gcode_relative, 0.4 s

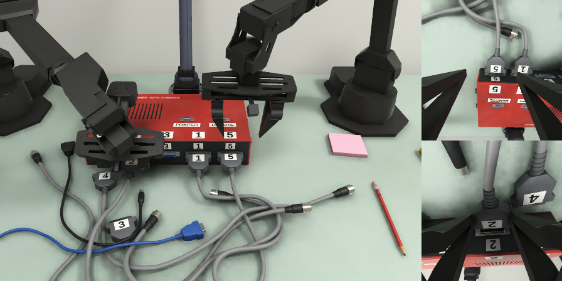R 311 -97 40, -50 0 -87, -1 -100 1, 40. L 326 116 134, -15 -3 -99, 1 -100 3, 64. Camera 833 50 480, -81 2 -59, 1 100 1

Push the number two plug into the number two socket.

T1 G91 G1 X-5.6 Y1.0 Z2.6 A0.1 B-0.1 C-0.3 S35.9
T2 G91 G1 X0.1 Y0.0 Z0.3 A0.0 B0.0 C0.0 S63.2
